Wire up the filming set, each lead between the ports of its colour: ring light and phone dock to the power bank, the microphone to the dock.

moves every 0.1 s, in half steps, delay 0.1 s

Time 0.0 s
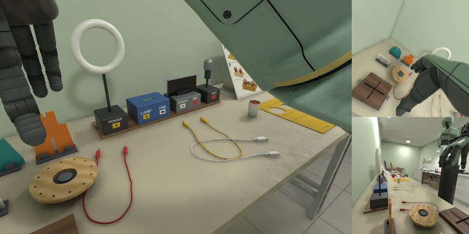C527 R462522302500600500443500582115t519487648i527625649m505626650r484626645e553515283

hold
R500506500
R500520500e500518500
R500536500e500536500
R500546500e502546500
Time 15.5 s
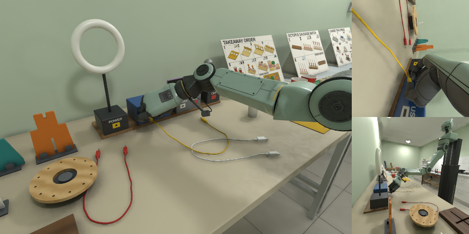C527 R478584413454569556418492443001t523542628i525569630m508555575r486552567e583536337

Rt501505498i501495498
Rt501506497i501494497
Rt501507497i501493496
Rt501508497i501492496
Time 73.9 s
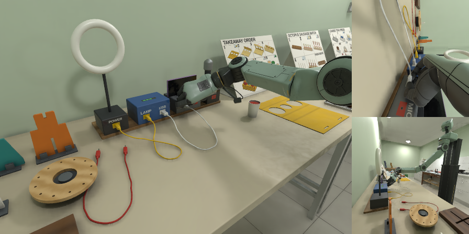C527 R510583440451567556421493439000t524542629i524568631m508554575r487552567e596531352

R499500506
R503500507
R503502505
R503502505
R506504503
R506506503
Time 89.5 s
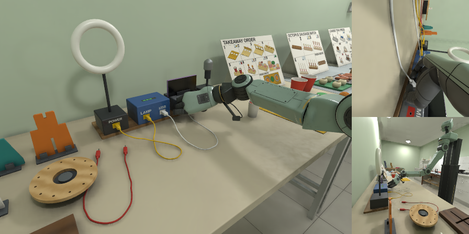C527 R511589438460554573411495455010t522536629i524577631m508553590r487548580e600543337

R509490497509480508500
R508492499505486505500
hold
hold
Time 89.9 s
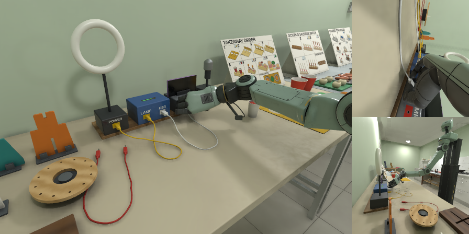C527 R512587437452550572415494447010t522536629i524577631m508553590r487548580e601543339

R498500500500500500500
Rt500503500i500496500
Rt500505500i500495500
Ri501495500
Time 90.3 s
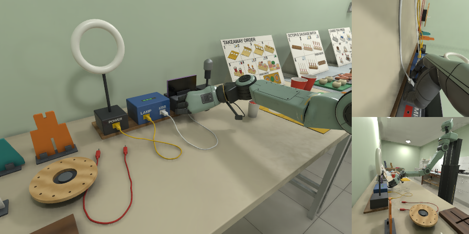C527 R511587437451550571416494447009t522536629i524576631m508553590r487548580e601542339

Ri501495500
Ri501495500
Rt500501500i500495500
Rt500499499i500499499
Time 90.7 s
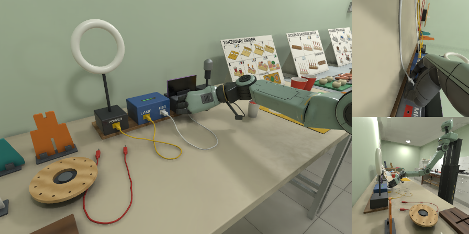C527 R511587437451550571416494447002t522540629i525570631m508553590r487548580e601542339

Rt500502498i500498498m500500497r500500497
Rt501505497i501496497m500499496r500500496
Ri501495497
R500500500498498500500t501506498i501494497m500500496r500500496
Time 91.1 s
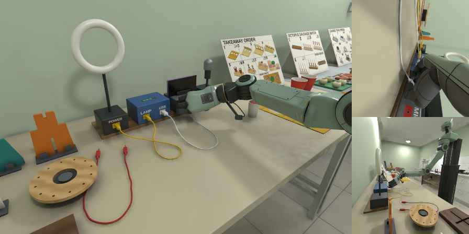C527 R511587437451550571416494447002t522540628i524569630m508553587r487548577e601542339

R502498500492498497500m500500496
R502494500489498492500m500500496r500500497
R502492500485496490500m500500496r500501497
R500490502482496489500m500500496r500501497
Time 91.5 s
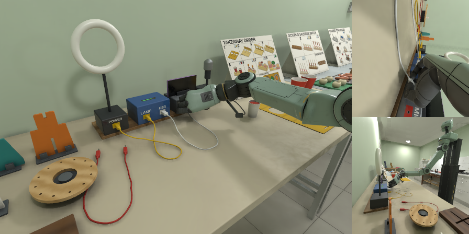C527 R512587437452555568416494446000t522541627i524569630m508552582r487548573e601541341

R500490502478496486500m500500496r500501497
R499490504480496487500
R499492504482496487500m500501498r500501498
R499492504485496490500
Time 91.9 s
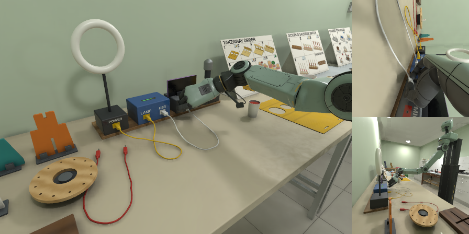C527 R512586437456568558417494444000t522541628i524569630m508552577r487550570e598536347

R497494504491498494500m500501499r499501498
R498496502494500497500
hold
hold
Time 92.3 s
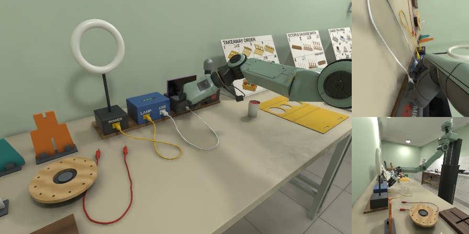C527 R512585437459575552418494443001t523541628i524569630m508554576r486551567e596532351

hold
R500500502
hold
hold
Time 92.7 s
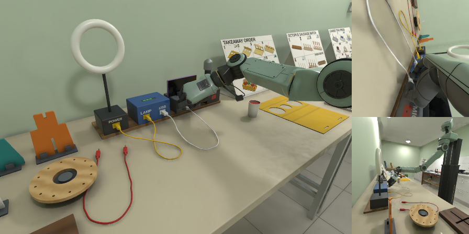C527 R512585437459575551418494443001t523541628i524569630m508554576r486551567e596532351

R497500504t500507498i501492496r500501501
R495500507t501512495i503487493m500500501r500500501
R492500509498500502500t501515493i503485491
R490500513497500504500i503484491
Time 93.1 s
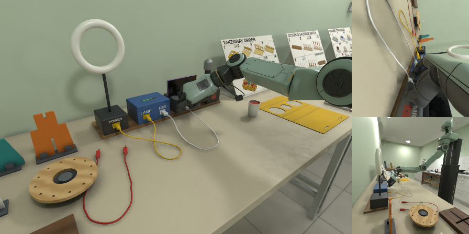C527 R512585437459575551418494443001t523541628i526568630m508554576r486551568e595531352

R490502515497500504500t501516493m500500499r500501499
R490502515
R490500515500500502500t502516493
R490502515499500504500
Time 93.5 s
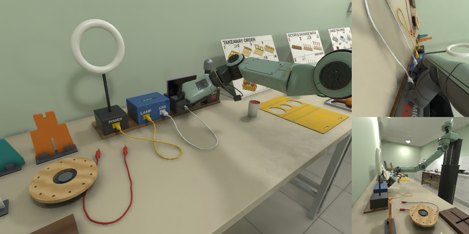C527 R510585439457575550418491443001t523541628i525568630m508554576r486552567e594528355

hold
R492500509500500500500
hold
hold
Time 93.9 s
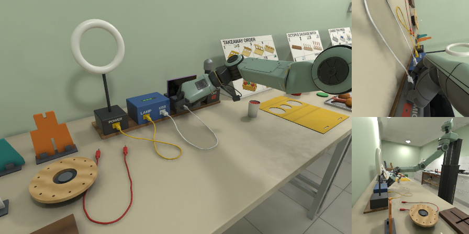C527 R510586440456575549418490443001t523541628i525568630m508554576r486552567e594526356

R497500504503500496500
R498498502503500494500
R500498500503500496500
R503498496
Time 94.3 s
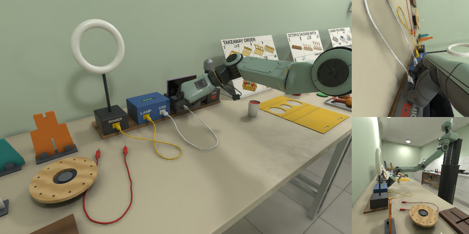C527 R510586440458575550418493443001t523541628i525568630m508554576r486552567e594527356

hold
R500500498
hold
hold
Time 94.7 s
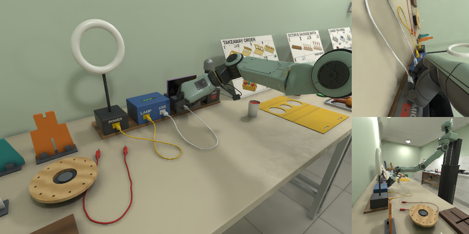C527 R510585439458575551418493443001t523541629i524568631m508554576r486552567e594528355

hold
R500500500t501512494i503488493
R500500502t500504498i501496498
Rt500499500i499500500
Ri498501500
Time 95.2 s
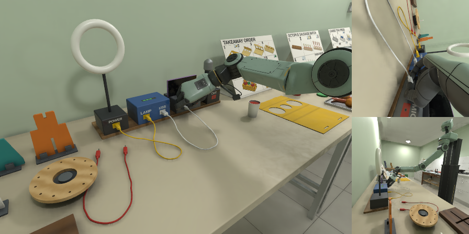C527 R510585440458575551418493443001t523541628i526568631m508554576r486552567e594527355

Rt500499500i499501500
Rt500499500i500501500
Rt500497500i500503500
Rt500493501i499509499m500499504r500498503
Rt500494500m500498508r501497507
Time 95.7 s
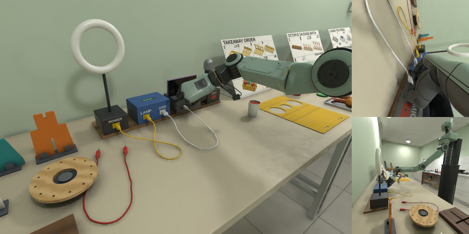C527 R510586440458575551418493443006t523538628i524572631m508554576r486552567e594527355

Rt500499500i500502500m500499510r501497508
R503488494t499500500i500501500r500498507
R506470485m499501507r500500505
R494462465500502498500m499501504r500500504
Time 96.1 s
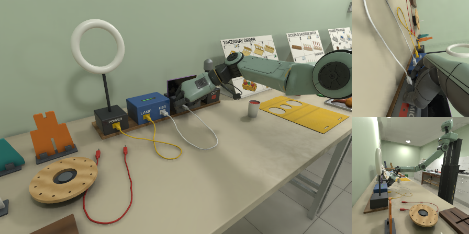C527 R510584439458575551418493443011t522534629i524577630m508552586r486548577e594528355

R470464445501506496500
R453470430501508496500
R434480417501510496500
R424492407503514494500
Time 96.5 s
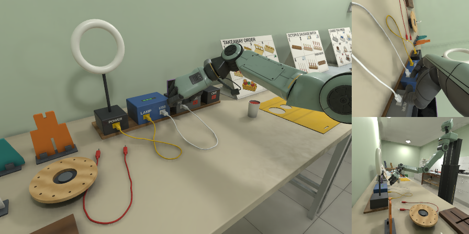C527 R504576426462576553416495447013t522534629i523578630m508553590r487548580e594536344

R418498402505516495500
R421500398506516499500
R423502397506516501500
R427508397508516501500
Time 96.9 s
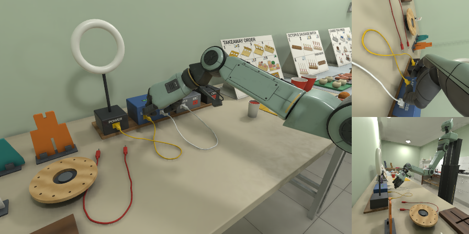C527 R489576407471576559410499456013t522534629i523578630m508553590r487548580e589544328

R429514400510518504500
R430522406510518504500
R435530427510516504500
R443536448510512504500
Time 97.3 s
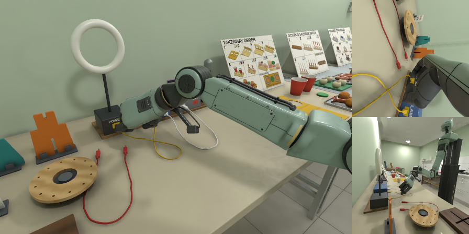C527 R472579384479571568405500470013t522534629i523578630m508553590r487548580e585547315

R459532467508508503500
R473522481504506503500
R487510492
R498502500502500500500
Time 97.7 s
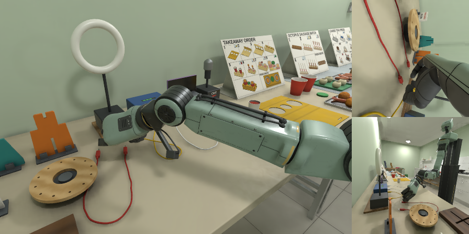C527 R464585377483567572403500477013t522534629i523578630m508553590r487548580e580546310

hold
R500500500
R500500500
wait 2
R500514502t500501500i500499500
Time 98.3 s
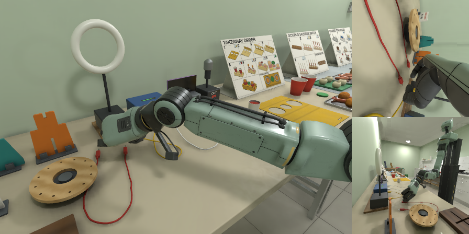C527 R463585377483567572403500476013t522534629i523578630m508553590r487548580e580546310

R500528502498500500500t500504499i500497499m500500498r500500498
R500532502t500501500i500499500m501500500r500501500
R500526500t500503499i500498499m500500499r500500499
R500520500t500499500i500500501m500500501r500500501
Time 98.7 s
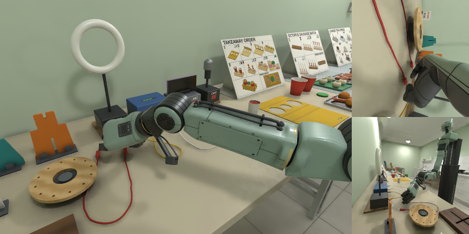C527 R463590377483567572403500477009t522536628i523577630m508553589r487549579e580546310

R500514500t501500500i500499500
R500506500t500502499i500497499m500500498r500500498
Rt500500501i500500501m500500501r500500501
Rt500500501i500499501m500500501r500500501
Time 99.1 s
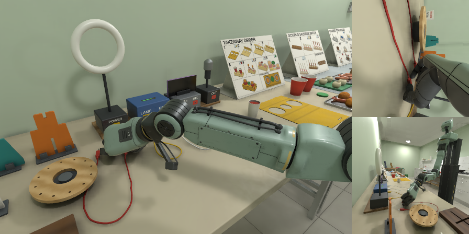C527 R463593377483567572403500477007t522537628i524575630m508553588r487549578e579546310

R502502500t500503501i500496501
Rt500504500
Ri501495500
Rt500503500i501495500
Ri501495500
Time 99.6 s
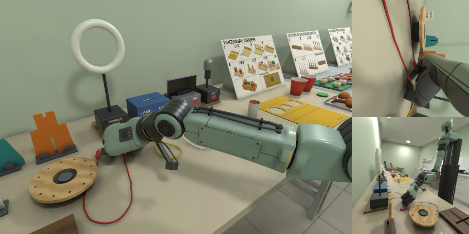C527 R463593377482567572403500476004t522540629i524572631m508552589r487549580e580546310

Rt500503500i501495500
Rt500502498i500497498m500500499r500500499
Rt501506496i501493496m500500496r500500496
Rt501510494i502490494
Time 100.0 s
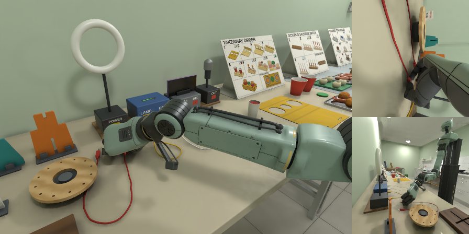C527 R463592377482567572403500476000t522541629i525569631m508553589r487549580e580546310

Ri502491495m500500496r500500496
Rt501510496i502489495m500500496r500500497
Rm500500496r500500497
Rm500500496r500501497
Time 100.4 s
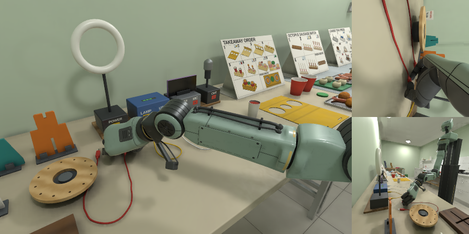C527 R463593377482567572403500476000t522542628i525569630m508553584r487549574e580546310

Rm500500496r500501497
R502500498
R503480492m500500497r500501497
R506454489
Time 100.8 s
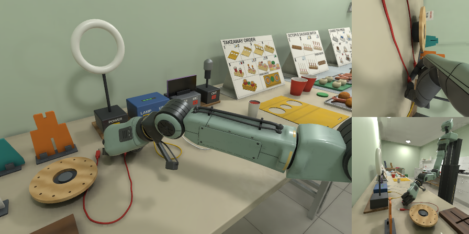C527 R463593377482567572403500476000t522542628i525568631m508553579r487550571e580546310

R525428494500498500500t502509496i502491495m500501498r500501498
R550418506500494500500r500501498
R574430528500492502500i502490494m500501499
R593446549498490502500t502510496
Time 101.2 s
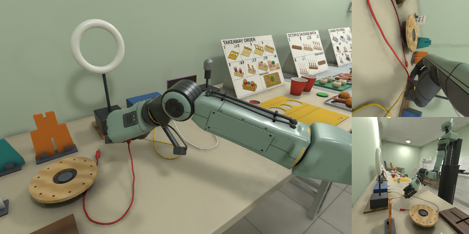C527 R469579376481567572403500474000t522542628i525568631m508554576r487551568e585549308

R602460561498490500500
R603468563498490500500
R603476567498488500500
R602482573500488500500
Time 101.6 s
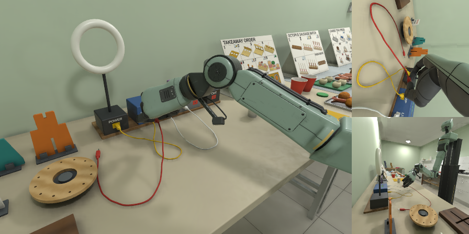C527 R490569388474568569406498466000t522543628i526568631m508554576r487551567e597553311

R594492584500486500500
R584504594498486500500
R573514603498486500500
R566522604498486502500t502508496
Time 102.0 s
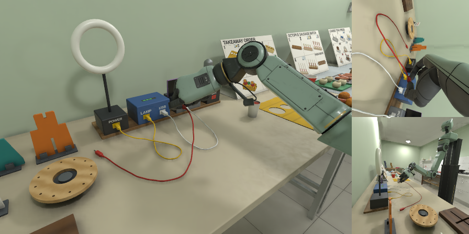C527 R510567405466568565410497456000t522543628i526568631m508554576r487551567e603552319

R561524603498486502500t502505498i500494496r500501500
R557524600500488502500t501503499i499495497
R549520587500490502500t501504498i500495497
R542518569500490500500
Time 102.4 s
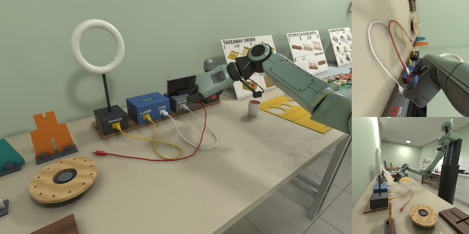C527 R522572428458568560416495446000t523542628i524568631m508554576r487552567e605546335

R531512547500494500500t501506498i501494497
R519506531500496500500t501505498i501495497
R510504516i501495498
hold
